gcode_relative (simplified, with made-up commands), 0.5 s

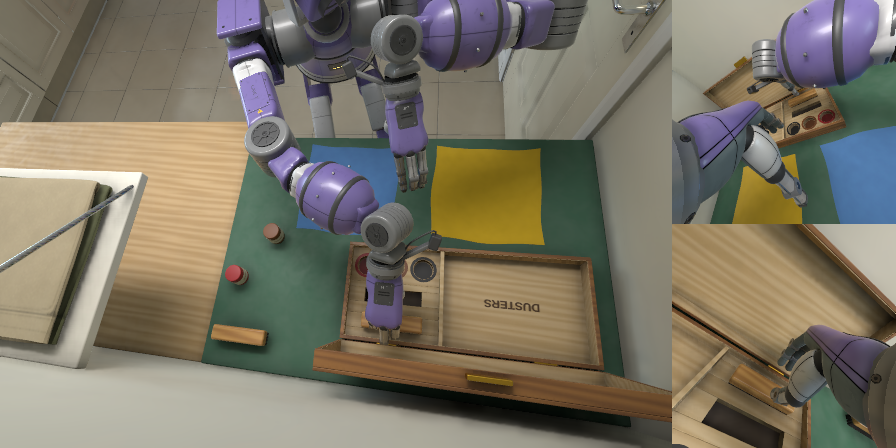R 755 11 100, 12 -5 -99, 95 -27 13, 36, tips 15 21 124, 24 72 125, 7 72 125, -10 40 66. L 471 89 211, 0 0 -100, -100 -1 0, 96, tips 15 12 123, 21 -106 124, 4 -106 125, -13 -107 122. Base. Camera 827 17 838, -37 -11 -92, 14 98 -17

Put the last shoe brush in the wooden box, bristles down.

T1 G91 G1 X0.0 Y0.0 Z0.0 A0.0 B0.0 C0.0 S35.8
M100 (base) -5.8 64.0 -2.9
